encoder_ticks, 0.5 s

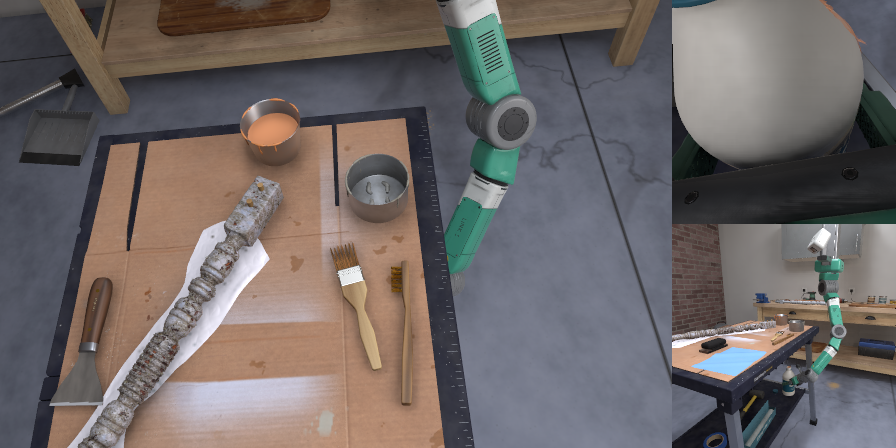R joints -48 34 114 53 -124 -55 -56, 301 -190 413, -23 -83 -50, -96 27 0, 90. Torso joints 9. Camera 896 -127 1664, -52 -7 -85, 4 99 -10
1501,2437,3351,2656,641,1426,1405,90,9

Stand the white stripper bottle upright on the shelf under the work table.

1529,2423,3323,2612,634,1413,1431,80,9
